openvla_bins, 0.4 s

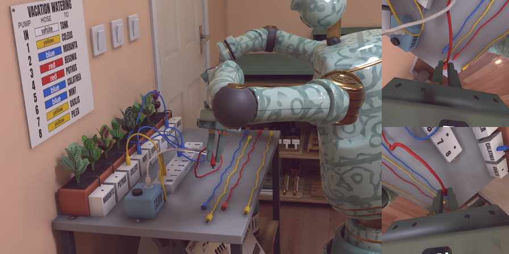R 106 -63 1847, -7 87 49, -73 -38 57, 12. L 59 79 1440, -16 98 10, 98 14 13, 12. Base. Camera 632, -6 -96 -29

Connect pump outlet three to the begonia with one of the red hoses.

75 129 103 91 151 187 0 113 99 184 191 78 136 1 128 128 128
